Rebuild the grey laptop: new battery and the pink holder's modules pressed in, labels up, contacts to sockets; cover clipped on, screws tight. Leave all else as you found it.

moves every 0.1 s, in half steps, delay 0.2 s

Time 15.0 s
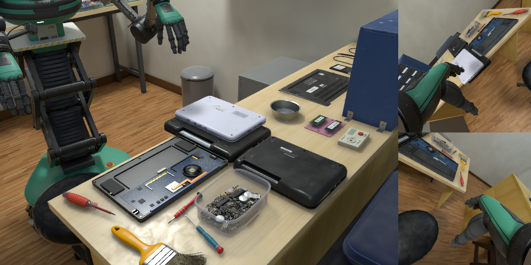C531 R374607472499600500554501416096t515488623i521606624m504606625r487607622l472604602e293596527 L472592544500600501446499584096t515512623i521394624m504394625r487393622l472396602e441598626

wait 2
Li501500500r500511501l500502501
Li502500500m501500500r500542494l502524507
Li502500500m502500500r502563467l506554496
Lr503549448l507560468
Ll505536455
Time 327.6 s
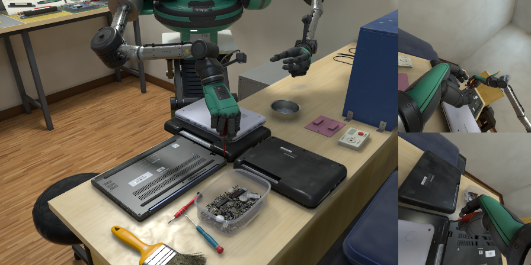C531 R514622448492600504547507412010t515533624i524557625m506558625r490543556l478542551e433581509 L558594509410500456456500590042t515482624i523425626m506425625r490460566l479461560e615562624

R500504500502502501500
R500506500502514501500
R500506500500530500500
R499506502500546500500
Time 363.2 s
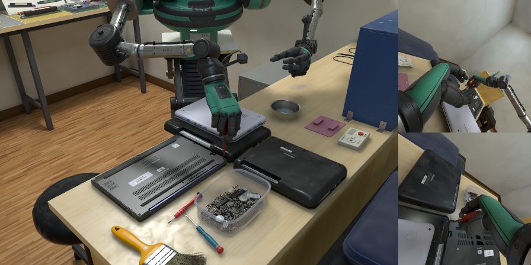C531 R515622448490600502547506412008t515534624i524557625m505557624r490543556l478542551e432579508 L558594509410500456456500590042t515482624i523425626m506425625r490460566l479461560e615562624

R503498500
R502500501
R502502501
hold
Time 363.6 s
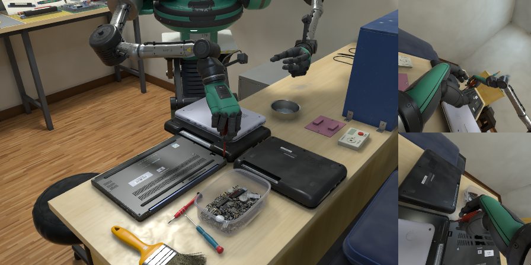C531 R515622448490600502547506412008t515534624i525557625m504557624r490543556l478542551e432579508 L558594508410500456456500590042t515482624i523425626m506425625r490460566l479461560e615562624

hold
R500500500
R500498500
R502498501
R503498503i497489496m501486493
hold
R502502501
R500502500
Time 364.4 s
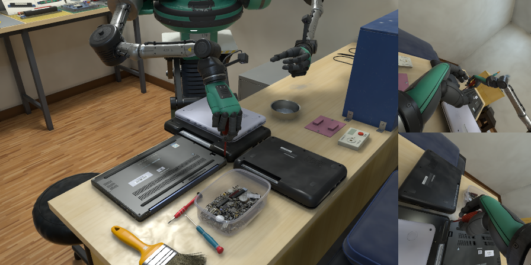C531 R515622448490600502547506412008t515534624i524557625m505557624r490543556l478542551e433579508 L558595508410500456456500590042t515482624i523425626m506425625r490460566l479461560e615562624

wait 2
R500496500t502522491i497490496m500487494
R500492500500494500500t502520492i497491496m500488494
R500492500500462500500t501519493i498492497m500489495
R499496502500426500500t501518494m500490495
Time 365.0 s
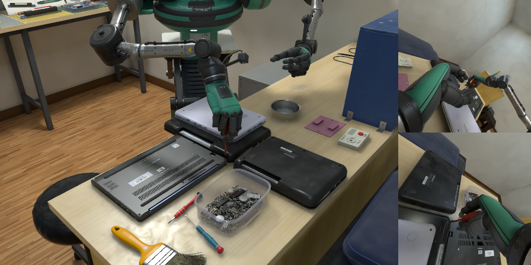C531 R515622448490600502547506412008t515534624i524557625m505558625r490543556l478542551e433579508 L558595509410500456456500590042t515482624i523425626m506425625r490460566l479461560e615562624

R496498499500408500500t501517494i498492497
R497498497500404500500
R497498497498404499500t501516494i498493497
R497498497500404497500
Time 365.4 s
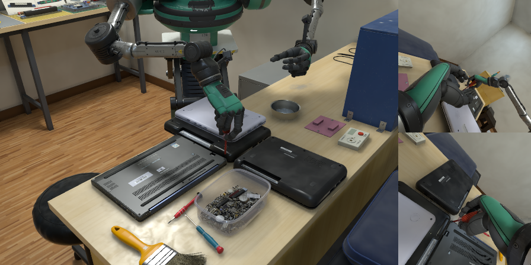C531 R515622448489599498580507440009t515534624i524558625m505557625r490543556l478542551e429577508 L558594509410500456456500590042t515482624i523425626m506425625r490460566l479461560e615562624

R497498497500404497500
R498498499500410497500t501516495i498493498m500491496
R500500500501442498500
Rt500515495
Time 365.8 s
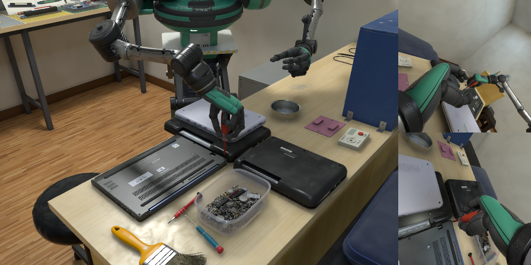C531 R514622448494599492600507506009t515534624i524558625m505557624r490543556l478542551e435575506 L558594508410500456456500590042t515482624i523425626m506425625r490460566l479461560e615562624

Rm501491496
R497498500
R497498500
R496498502
